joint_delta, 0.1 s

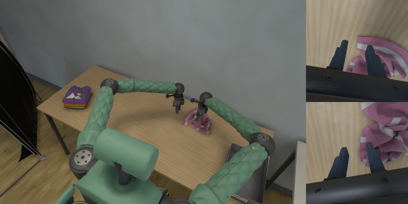R joints 95 26 -106 82 -78 72 -47, 891 -51 156, -3 12 -99, 98 18 -1, 34. L joints 93 31 -105 82 102 -75 -38, 892 110 144, -7 -12 -99, 100 5 -8, 34. Torso joints 699. Base. Camera -189 -260 1332, 63 35 -70, 49 -87 1

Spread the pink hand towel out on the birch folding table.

R494536504523470473414500 L491488500496482521525500 B500500500
